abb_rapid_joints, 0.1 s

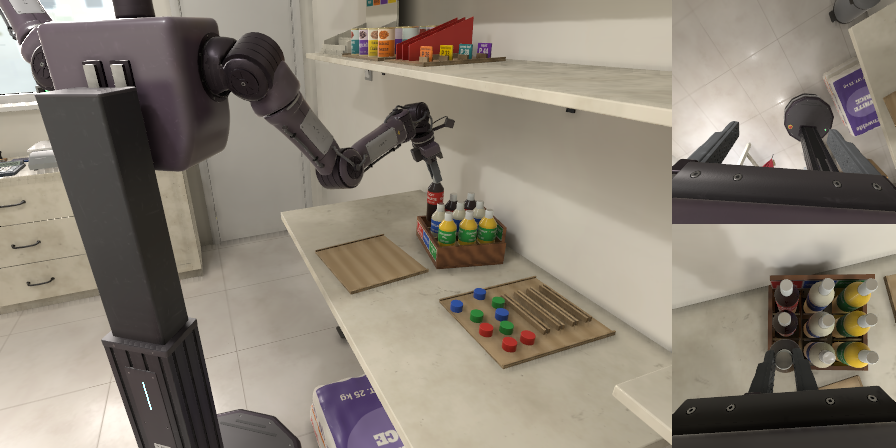R joints 26 24 15 72 6 -87 36, 572 -559 220, 17 -33 -93, -90 -43 -1, 21. L joints -17 137 32 109 -79 44 135, 432 298 507, 0 0 -100, 0 -100 0, 110. Torso joints 936. Base. Camera -700 -607 647, 87 26 -42, 27 -96 -4
T_ROB_R: MoveAbsJ [25.9,23.7,15.0,71.8,5.8,-86.8,36.2], vmax, fine, tool0;
T_ROB_R: g_MoveTo 21.2;
T_ROB_L: MoveAbsJ [-17.4,137.0,32.4,109.3,-78.7,43.6,134.8], vmax, fine, tool0;
T_ROB_L: g_MoveTo 110.0;
Set_torso [935.8];
Set_base [0.0,0.0,0.0];

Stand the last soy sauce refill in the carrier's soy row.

T_ROB_R: MoveAbsJ [25.6,23.7,14.9,72.3,5.9,-87.0,36.2], vmax, fine, tool0;
T_ROB_R: g_MoveTo 0.2;
T_ROB_L: MoveAbsJ [-17.5,137.0,32.4,109.2,-78.6,43.6,134.8], vmax, fine, tool0;
